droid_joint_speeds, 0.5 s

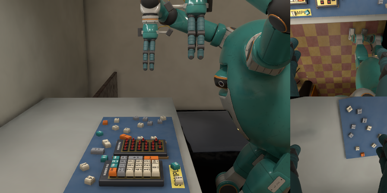R joints 133 31 -72 85 110 -97 -4, 433 77 221, 0 0 -100, 0 100 0, 126, tips 0 -75 146, 12 74 147, -12 74 147. L joints 39 109 31 123 -48 114 -34, 288 331 290, 0 0 -100, 0 -100 0, 126, tips 0 75 145, 12 -74 147, -12 -74 147. Torso joints 403. Camera 337 1071 349, 11 -96 -25, -99 -12 -1

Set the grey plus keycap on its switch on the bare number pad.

[-0.04, 0.13, 0.03, 0.17, 0.01, 0.00, 0.03, 0.00, 0.000, 0.000, 0.000, 0.000, 0.000, 0.000, 0.000, 0.000, 0.000, 0.00, -0.02, 0.00, 0.02, -0.01, -0.01, 0.01, 0.13, 0.000, -0.025, 0.000, 0.000, 0.025, 0.000, 0.000, 0.025, 0.000, 0.000]
